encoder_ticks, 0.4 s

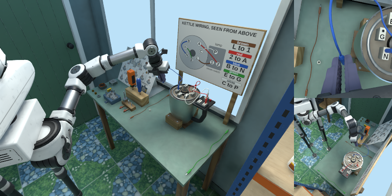R joints -75 108 77 82 85 87 121, 781 315 260, 34 15 -93, 72 -68 15, 7. Torso joints 563. Base. Camera 503 -428 726, 19 78 -60, 96 -27 -5
1194,3282,2922,2984,3018,3038,3428,7,563,0,0,2048

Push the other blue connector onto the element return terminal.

1276,3307,2885,2999,3199,3036,3387,0,562,0,0,2048
